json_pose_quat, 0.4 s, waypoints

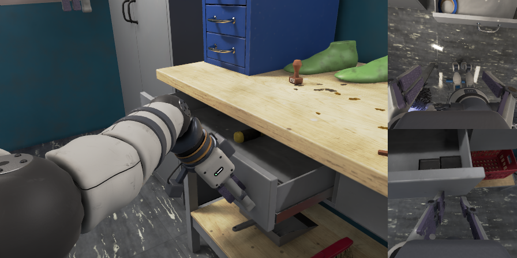R 484 -352 787, 56 -8 -83, -14 -99 0, 35. L 383 135 1111, 0 0 -100, 0 -100 0, 120. Camera 154 -715 1152, 50 76 -41, 83 -56 -5
{"right": {"position": [0.484, -0.352, 0.787], "rotation": [0.023, 0.953, -0.067, 0.295], "gripper": 0.035}, "left": {"position": [0.383, 0.135, 1.111], "rotation": [0.001, 1.000, 0.000, 0.002], "gripper": 0.120}}

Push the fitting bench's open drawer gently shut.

{"right": {"position": [0.595, -0.360, 0.773], "rotation": [0.037, 0.888, -0.072, 0.452]}, "left": {"position": [0.383, 0.135, 1.110], "rotation": [0.001, 1.000, 0.000, 0.001]}}
